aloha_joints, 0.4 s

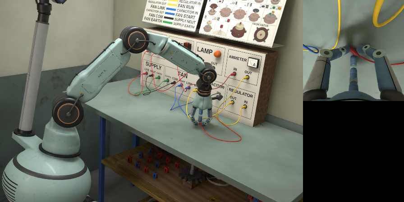R joints 29 26 82 20 58 103, 523 -232 19, 15 12 -98, -76 -61 -20, 19, tips 0 -18 146, 15 9 147, -16 9 146. Torso joints 101. Base. Camera -693 -1108 630, 67 66 -34, 72 -69 7
[0.507, 0.461, 1.424, 0.343, 1.011, 1.796, 0.14, 0.000, -0.018, 0.146, 0.015, 0.009, 0.147, -0.016, 0.009, 0.146, 0.101, 0.000, 0.000, 0.000]

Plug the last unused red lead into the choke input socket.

[0.508, 0.464, 1.428, 0.356, 1.004, 1.781, 0.13, 0.000, -0.019, 0.147, 0.013, 0.007, 0.147, -0.014, 0.008, 0.146, 0.101, 0.000, 0.000, 0.000]
